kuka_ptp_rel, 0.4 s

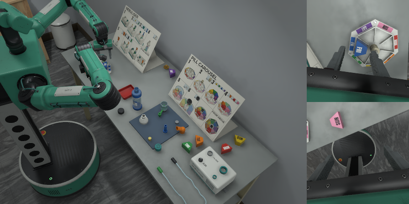R joints 115 39 -97 136 -70 83 -86, 356 -119 203, 0 0 -100, 0 -100 0, 110. L joints 105 37 -103 116 99 -81 -26, 495 124 135, 0 -1 -100, -97 22 0, 55. Torso joints 556. Base. Camera 263 -1215 1239, 26 60 -76, 92 -39 1

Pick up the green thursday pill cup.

R: PTP_REL {A1 -0.07, A2 -0.08, A3 -0.08, A4 0.14, A5 -0.18, A6 -0.11, A7 0.20}
L: PTP_REL {A1 2.81, A2 -12.06, A3 4.88, A4 -10.20, A5 6.09, A6 -3.86, A7 3.70}
SET_torso({t1 1.4})
